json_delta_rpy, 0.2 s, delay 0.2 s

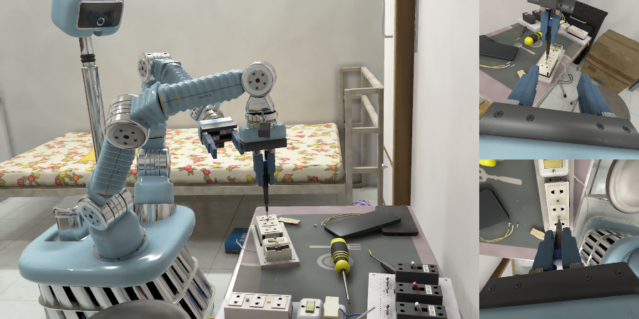R 535 -369 142, 0 0 -100, -93 -36 0, 14. L 426 -228 175, 43 -84 -34, -89 -46 0, 61. Camera 671 -1383 474, -18 95 -27, 98 16 -7

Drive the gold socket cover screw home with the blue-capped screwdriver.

{"right": {"position": {"x": -0.2, "y": -0.3, "z": -4.5}, "rotation": {"roll": 0.1, "pitch": -0.5, "yaw": 11.8}, "grip": 0.01}}
